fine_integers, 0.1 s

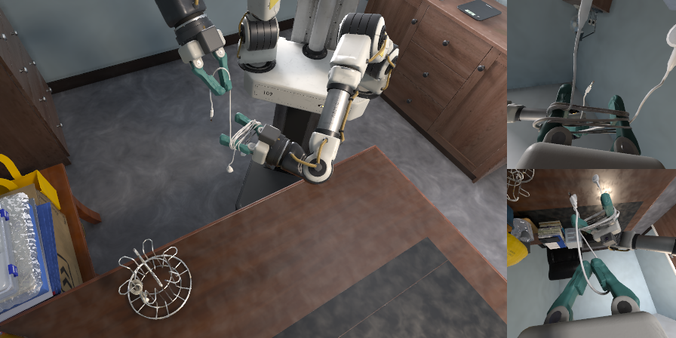R 511 -146 554, 35 58 -74, -86 51 -1, 0. L 509 -122 443, -18 -98 9, 98 -18 0, 54. Camera 940 8 948, -56 -10 -82, -26 96 6
51101,-14602,55416,-12210,21314,4643,0,50902,-12224,44284,12660,10594,-13851,5408

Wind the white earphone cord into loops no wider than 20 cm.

46362,-13784,52029,-12349,21386,4682,0,50878,-12401,44292,12645,10619,-13836,5423
